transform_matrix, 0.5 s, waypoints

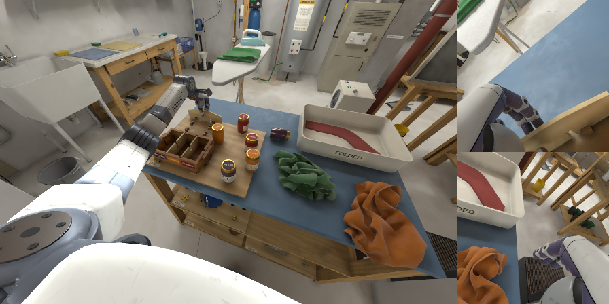R 460 -396 242, 0 0 -100, 88 -48 0, 96, tips 15 -12 123, 21 106 124, 4 106 125, -13 107 122, -28 104 102. L 756 416 70, -1 0 -100, -100 -1 1, 21, tips 15 -29 124, 24 -65 126, 7 -65 125, -10 -40 66, -21 -39 60. Camera 124 29 542, 63 24 -74, 36 -93 0
right matrix: 0.475 0.880 0.000 0.460 0.880 -0.475 0.002 -0.396 0.002 -0.001 -1.000 0.242; gripper: 0.096; thumb: 0.015 -0.012 0.123; index: 0.021 0.106 0.124; middle: 0.004 0.106 0.125; ring: -0.013 0.107 0.122; little: -0.028 0.104 0.102
left matrix: 0.010 -1.000 -0.005 0.756 -1.000 -0.010 0.003 0.416 -0.003 0.005 -1.000 0.070; gripper: 0.021; thumb: 0.015 -0.029 0.124; index: 0.024 -0.065 0.126; middle: 0.007 -0.065 0.125; ring: -0.010 -0.040 0.066; little: -0.021 -0.039 0.060

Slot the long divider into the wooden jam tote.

right matrix: 0.474 0.881 -0.002 0.460 0.881 -0.474 0.001 -0.397 0.000 -0.002 -1.000 0.243
left matrix: 0.010 -1.000 -0.003 0.756 -1.000 -0.010 0.003 0.416 -0.003 0.003 -1.000 0.058; gripper: 0.015; thumb: 0.015 -0.034 0.124; index: 0.024 -0.058 0.126; middle: 0.007 -0.060 0.125; little: -0.020 -0.038 0.059
